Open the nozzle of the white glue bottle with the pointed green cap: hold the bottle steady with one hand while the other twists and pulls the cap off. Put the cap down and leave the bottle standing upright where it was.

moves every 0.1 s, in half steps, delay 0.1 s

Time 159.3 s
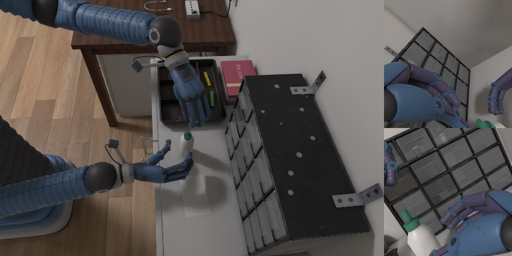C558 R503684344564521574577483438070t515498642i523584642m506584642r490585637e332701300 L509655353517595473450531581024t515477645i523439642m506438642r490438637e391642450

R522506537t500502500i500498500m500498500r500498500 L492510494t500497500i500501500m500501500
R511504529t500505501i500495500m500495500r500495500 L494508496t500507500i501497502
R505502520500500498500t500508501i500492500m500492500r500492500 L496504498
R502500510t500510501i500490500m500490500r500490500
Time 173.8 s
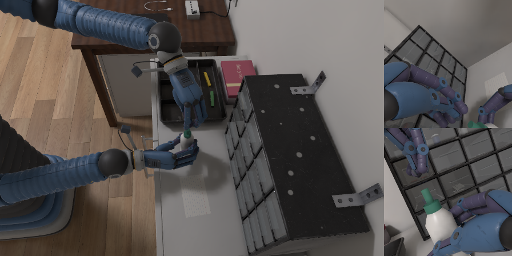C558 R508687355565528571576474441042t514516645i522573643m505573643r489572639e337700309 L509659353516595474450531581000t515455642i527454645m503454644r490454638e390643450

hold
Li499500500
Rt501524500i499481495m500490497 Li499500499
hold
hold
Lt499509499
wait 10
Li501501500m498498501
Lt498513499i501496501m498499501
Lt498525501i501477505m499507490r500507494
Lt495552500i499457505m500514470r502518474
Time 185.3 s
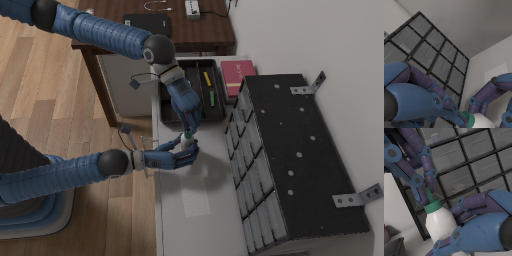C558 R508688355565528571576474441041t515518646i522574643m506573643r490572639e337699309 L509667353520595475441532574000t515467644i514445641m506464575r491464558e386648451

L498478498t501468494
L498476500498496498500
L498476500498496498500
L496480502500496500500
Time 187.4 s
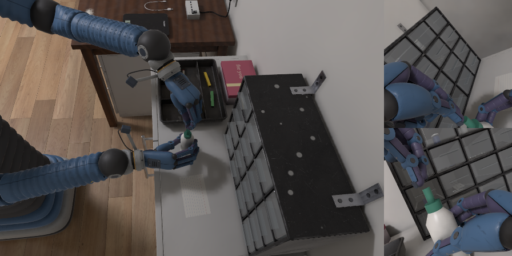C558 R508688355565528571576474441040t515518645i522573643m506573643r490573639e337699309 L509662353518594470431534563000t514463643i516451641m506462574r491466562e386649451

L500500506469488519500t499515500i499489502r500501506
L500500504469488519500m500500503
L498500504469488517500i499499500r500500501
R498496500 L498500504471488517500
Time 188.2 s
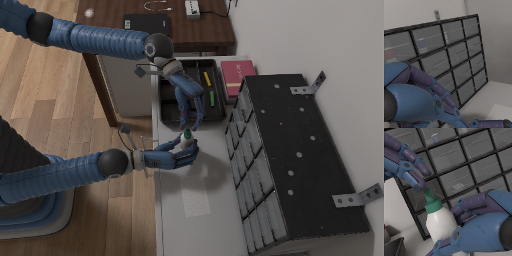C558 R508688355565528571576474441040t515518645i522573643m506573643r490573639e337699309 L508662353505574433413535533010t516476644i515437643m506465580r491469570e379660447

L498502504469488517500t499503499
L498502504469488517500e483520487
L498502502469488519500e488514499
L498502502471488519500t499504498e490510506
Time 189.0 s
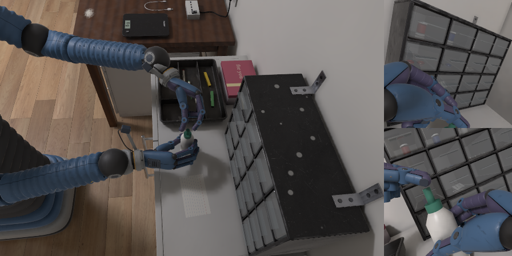C558 R508687355565528571576474441040t515518645i522573643m506573643r490573639e337699309 L508663353504539408402519504008t516474644i515437643m506465580r491469570e370670444

L496518500475490515500
L496522500481492511500
L498520500t499506498
L498514502
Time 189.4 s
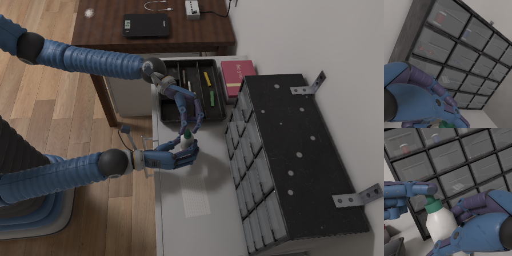C558 R508687355565528571576474441040t515518645i522573643m506573643r490573639e337699309 L508668352508524403401510495008t516474644i515437643m506465580r491469570e365675439

L498506502
L498504500
hold
hold
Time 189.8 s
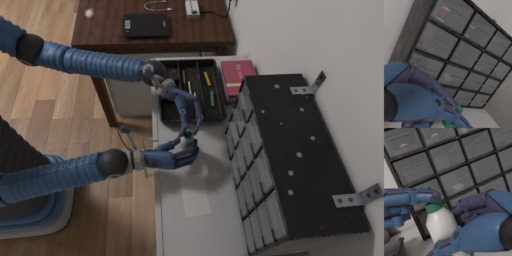C558 R508687355565528571576474441040t515518645i522573643m506573643r490573639e337699309 L508670352508524403401510495008t516473644i515437643m506465580r491469570e364676438

hold
hold
hold
L498496502
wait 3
Lt499500498i500502500
Lt499498498i500504500
Lt499498498i500505500
Lt498504498i500505500
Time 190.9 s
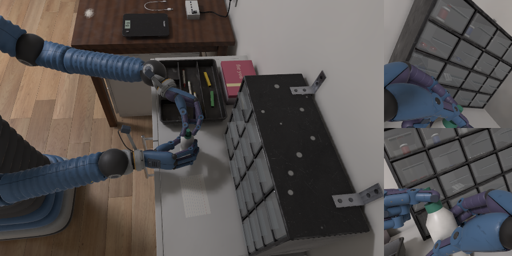C558 R508688355565528571576474441040t515518645i522574643m506573643r490573639e337699309 L508670352508524403401510495002t517469644i515439643m506465580r491469570e364676438

L498494502i500505500
Li500505500
Lt498505499i499506500
Lt499499499i500503499
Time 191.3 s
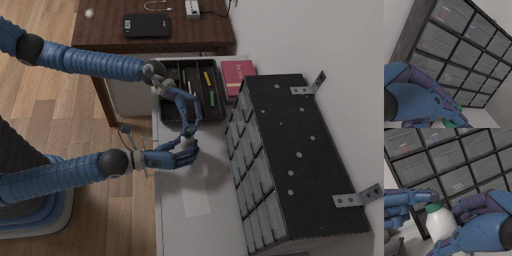C558 R508688355564528571576474441040t515518645i522574643m506573643r490573639e337699309 L508670353508524403401510495000t517469644i515443644m506465581r491469570e364676438

Lt499489498i501510495m500500498r500500498
Lt500479497i503517491m500500496r500500496
Lt500477497i503521490
Li503522490m501500496r500500496
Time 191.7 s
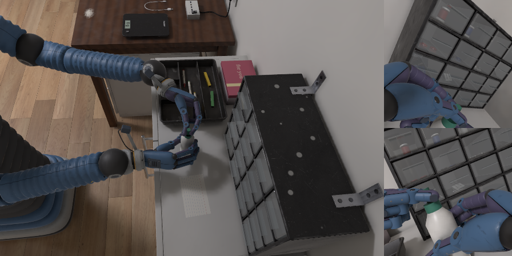C558 R508687355564528571576474441040t515518645i522574643m505573643r490573639e337699309 L508670352508524403401510495000t516466644i516445643m506464579r491469568e364676438

Lm501500496r500499496
Lm501500496
Lt501479498m500500496r500499497
Lt502478497i501522489r500499497
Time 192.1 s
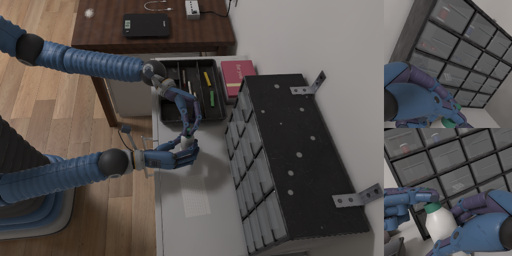C558 R508687355564528571576474441040t515518645i522574643m505573643r490573639e337699309 L508670352508524403401510495000t516465644i517445643m506464577r491468563e364676438

L496496500500490500500t503466493i503532482m500500496r500499497e497500516
L494496500500476500500t503464492i503534481r500499497e486508531
L492494500500470500500m501500496r500499498
L490496500498470500500r500498498
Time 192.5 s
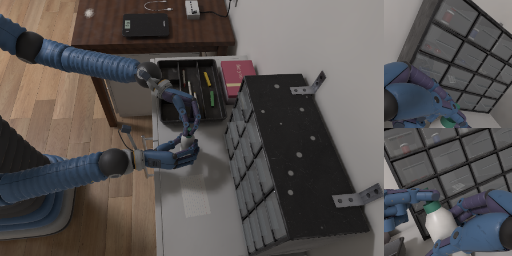C558 R508687355564529571577474441040t515518646i522574644m505573643r490573639e337699309 L508670352518525405402510484000t516463644i515445643m506463575r491466559e363677441

L492492498498476500500i506534480e466530454
L496486498500484500500m500500496
L498482500500490500500
L498480502500494500500
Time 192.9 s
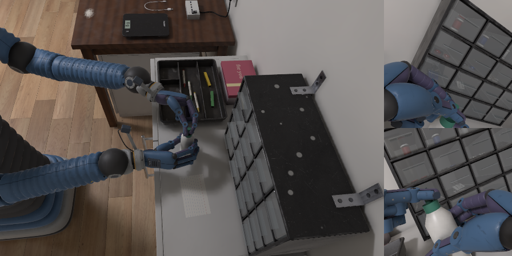C558 R508687355564528571576474441040t516518646i522574644m506573643r490573639e337699309 L508669352532524408405509470000t515462644i514445643m506463575r491465558e355683435

L498478502500496498500
L498478504e506496506
L498482502e509494512
Rt500523499i499482495r499494499 Le506496510
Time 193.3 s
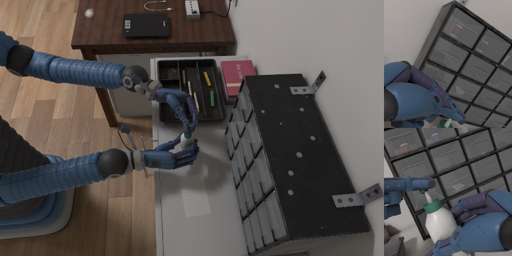C558 R508688355564529571576474441040t515518645i522574644m506573643r490573639e337699309 L508665352534524409406510467000t517461644i514445643m506463574r491465558e354684432

Li506534481m500500496
hold
hold
Lt500469492m500500496
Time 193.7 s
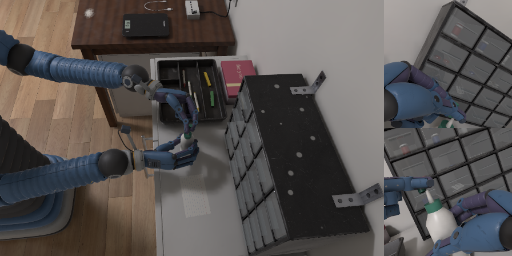C558 R508688354565528571576474441040t515518645i523574644m506573643r489573639e337699309 L508666352534524409406510467000t518460644i515444643m506463572r491465558e355684433

hold
hold
Lm501499496
hold
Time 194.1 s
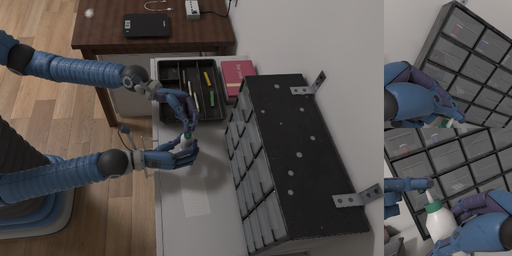C558 R508688354565528571576474441040t515518645i523574644m506573643r489573639e337699309 L508666352534524409406510467000t517460643i515444643m506463569r491465558e355684433

hold
Lt500473494i504532482
L498496502t499482497i503526487
Lt498487498i502521490
Lt499490499i498518492
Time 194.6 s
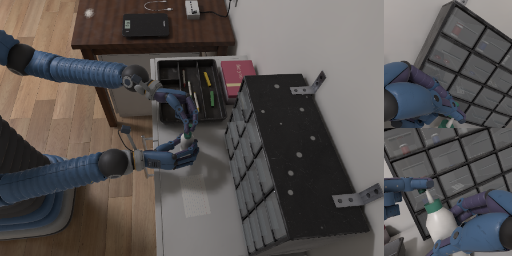C558 R508688354565528571576474441040t515518645i523574644m506573643r489573639e337699309 L508666352534524409406510467000t517461643i519444643m507463568r491465558e355684433

Lt502493500i493515493m500500498
Lt503493500i500514495
Lt501494499i502512495
Rt500512500i500491498m500495499r500497499 L498490502t500495499i502511496
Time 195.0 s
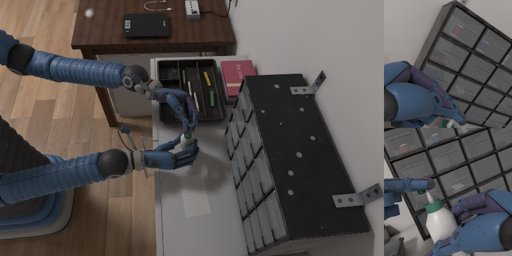C558 R508688355565528571576474441040t515518645i523574644m506573643r489573639e337699309 L508666352534524409406510467000t517463644i514445643m506463567r491465558e355684433

Rt500499500i500500501m500499500r500499500 L502484504t499495499
Ri500501500m500501500r500501500 L510480502504502502500i501510496e525480519
Rr500501500 L520484501510508504500t499495500e550460546
Rt500501500i500500499m500501499r500501500 L530488501518512505500e571438562
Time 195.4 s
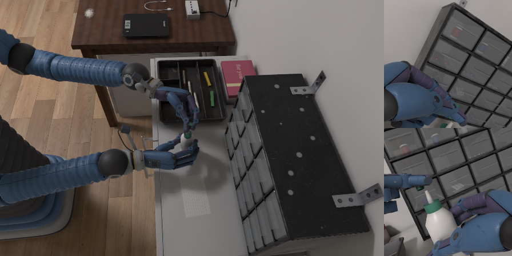C558 R508687354565528571576474441045t515515645i523575644m506574644r489573639e337699309 L509664353533525409406510468000t517464644i515445643m506463567r491465558e357682434

Rt499500500i500501499m500501499r500501500 L540492502526518507500i502509497
Rt499495500i500504500m500505500r500505500 L544494500530520509500
Rt499488498i500507499m500508499r500508499 L544500498532522510500t498495500
R494496496t500484497i500509499m500509499r501509499 L538510496534522510500
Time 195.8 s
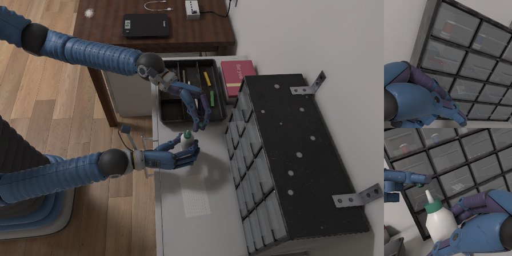C558 R508688355565528571576474441048t515514645i523577643m506577643r489576639e337699309 L517664353521541411402509480000t517464644i515444643m506463567r491465558e372667445

R488492489t500486497i500508499m500509499r501509499 L532518496534520510500
R481490479i500504499m500505499 L522528495532520510500
R475486469i500501500m500501500r500503499 L514532495532522510500
R470486462 L508540494528518507500
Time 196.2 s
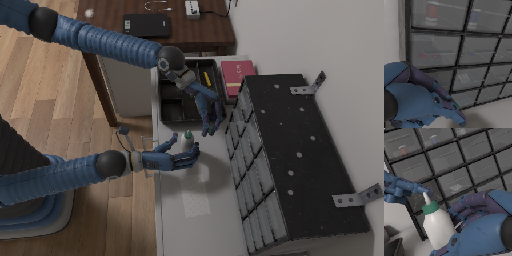C558 R506687352565528571576474441075t515498642i523587642m506588642r490587638e335700307 L523670352505561421400504497000t516464644i516444643m506463567r491465558e385652445

R468486462 L502552494518510503500
R466486466 L498568496508504502500
R461486472 L496572496
R457488480 L496564498
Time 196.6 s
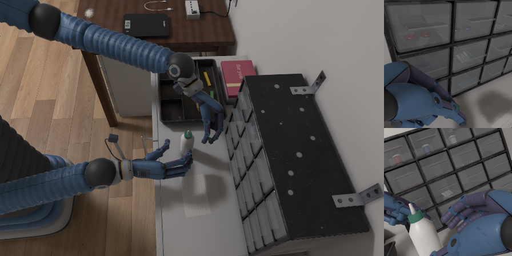C558 R500685345565528571576474441075t514497642i523587642m506587642r489587637e330702300 L524682352495571430400500507000t516464644i516444643m506463567r491465558e390647439

R453490486 L498548500
R450492492 L498530500
R448492495 L498520500
R456492498 L498516504
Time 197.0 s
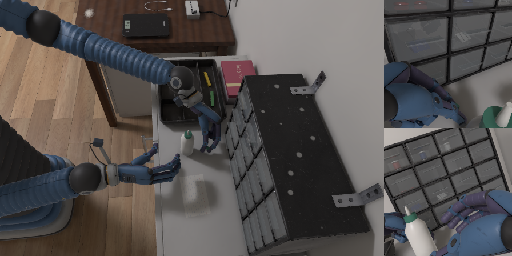C558 R491683341565528571576474441075t514497642i523587642m506587642r489587637e321704297 L524694351495571430400499507000t516464644i516444643m506463567r491465558e389649434

R466496498 L496510502
R480496499 L498506502
hold
hold
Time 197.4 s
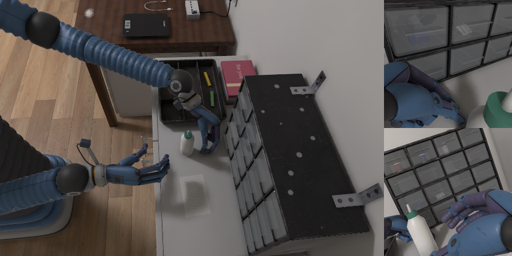C558 R484683340565528571576474441075t514497642i523587642m506587642r489587637e314705296 L524697351495571430400499507000t516465644i516445643m506463567r491465558e388649433

hold
L496498502
L496500502t500496500i500506498
Lt500499500i500502499
Lt500501500i500499500m500500499
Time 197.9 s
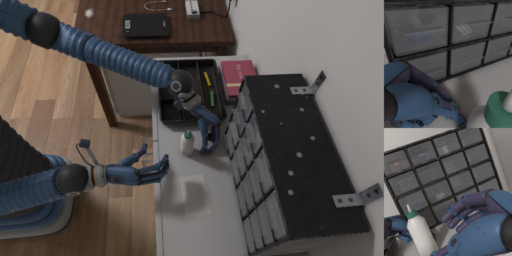C558 R483683340565528571576474441075t514497642i523587642m506587642r489587637e314705296 L524697351495571430400500507000t517465644i516445643m506463567r491465558e388650433

R498496502 Lm500500499
Lt499501500i500499500m500500499
Lt499501500i500498500m500499500
Lt499503500i500496500
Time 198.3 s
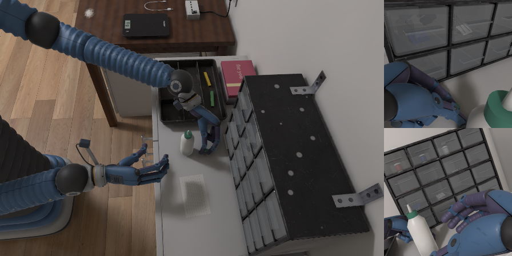C558 R483683340565528571576474441075t514497642i523587642m506587642r489587637e314705296 L524697351495571430400500507000t517467644i516444643m506464567r491465558e388650433

Lt499509501i500492500m500500502r500502503
Lt498514500i499489500m501500502r500503507
Lt497515500m501503506r500504508
Lt496513499i498492500m501501509r500501507
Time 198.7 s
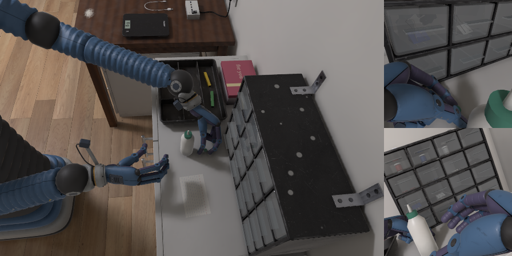C558 R483683340565528571576474441075t514497642i523587642m506587642r489587637e314705296 L524697351495571430400500507010t517476645i516437642m506464569r491467563e388650433

Lm500501509r500501506
Lt498500500i499500501m500499509
Lt499496500i500502501
Li500503501
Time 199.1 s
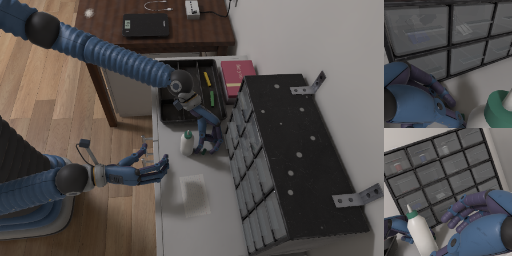C558 R483683340565528571576474441075t514497642i523587642m506587642r489587637e314705296 L524697351495571430400500507019t516483644i515434642m506466577r491469570e388650433

Lt499498500i500501500
Lt499494500i500506498m500501501r500500499
Lt499491501i501509498m501500496r500500496
hold
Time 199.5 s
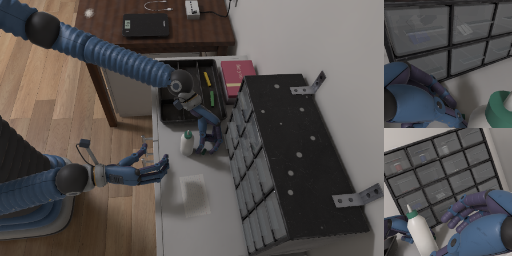C558 R483683340565528571576474441075t514497642i523587642m506587642r489587637e314705296 L524697351495571430400500507013t516479645i515438641m506465578r491469570e388650433

Lt498493500i500505499m501500496r500500496
Lt497504499i499495502m500500503r500500504
Lm500500503
Lt496506499
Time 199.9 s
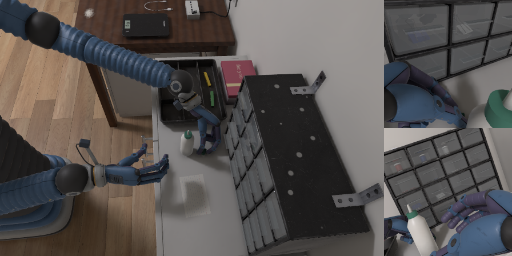C558 R483683340565528571576474441075t514497642i523587642m506587642r489587637e314705296 L524697351495571430400499507008t517476645i515442641m506464576r491469568e388650433

Lt496504499
L498496502t496503499i499495501m500500502
L496484504t496503499
L496466508i499495501
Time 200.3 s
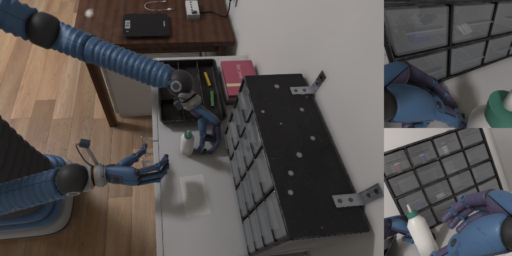C558 R483683340565528571576474441075t514497642i523587642m506587642r489587637e314705296 L524697351495571430400499507013t516479644i515439642m506464577r491469571e388650433

L493442516t498501500i500500501
L489424525t499500500i500502500e504488544
L482412539
L477406553t499499500
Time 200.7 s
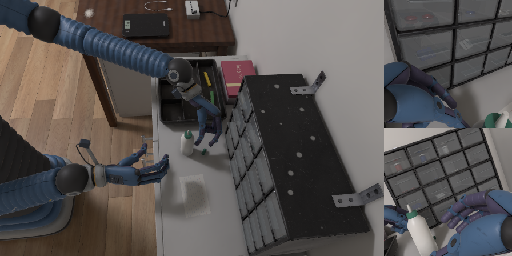C558 R483683340565528571576474441075t514497642i523587642m506587642r489587637e314705296 L523685355495572431400500506014t516480644i515437643m506464577r491469571e388649440

L471408563
L469412567500502500500
L469414567
L471418565t499500500
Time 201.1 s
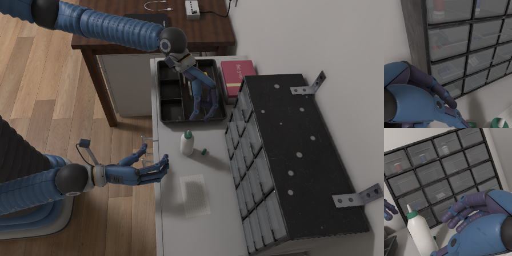C558 R483683340565528571576474441075t514497642i523587642m506587642r489587637e314705296 L517667368495572431400500507014t516479645i515438642m506464577r491469571e385648455

L476434551m500500503
L482454535
L489474515t499500499
Le504492506
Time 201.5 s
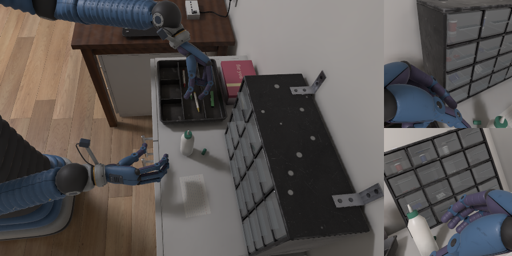C558 R483683340565528571576474441075t514497642i523587642m506587642r489587637e314705296 L512655377495572431400500507014t516480645i515438642m506464578r491469571e383647466

L498496500
hold
Lm500501502
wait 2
L498496496
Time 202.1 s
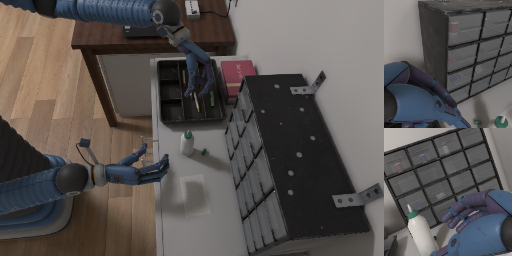C558 R483683340565528571576474441075t514497642i523587642m506587642r489587637e314705296 L512655378495572431400500507012t516477644i515438642m506465578r491469571e383646468

Lm500501502
hold
hold
Lm500500502
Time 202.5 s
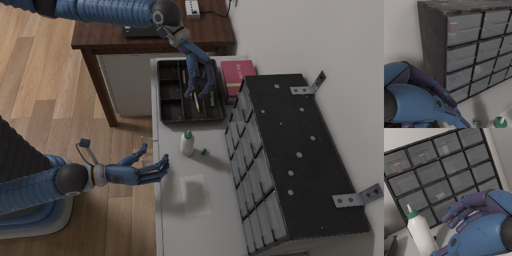C558 R483683340565528571576474441075t514497642i523587642m506587642r489587637e314705296 L512655377495572431400500507011t516477644i515438642m506465579r491469571e383646467

hold
hold
hold
hold
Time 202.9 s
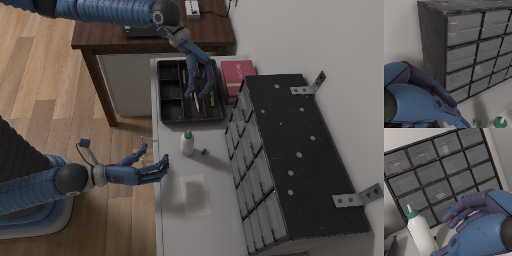C558 R483683340565528571576474441075t514497642i523587642m506587642r489587637e314705296 L512655377495572431400500507011t516477644i515438642m506465579r491469571e383646467

hold
hold
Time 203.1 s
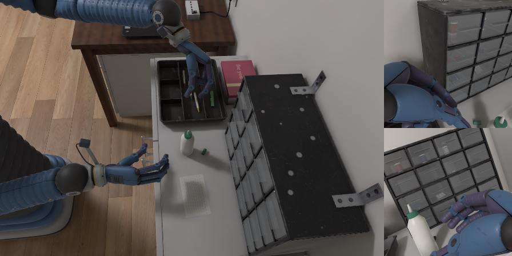C558 R483683340565528571576474441075t514497642i523587642m506587642r489587637e314705296 L512655377495572431400500507011t516477644i515438642m506465579r491469571e383646467

hold
hold
hold
Lm500500502
hold
hold
hold
hold
hold
hold
hold
hold
hold
hold
Lm500500502
hold
hold
hold
hold
Lt499502499
hold
Lt499503498
Lt499503498
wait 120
done
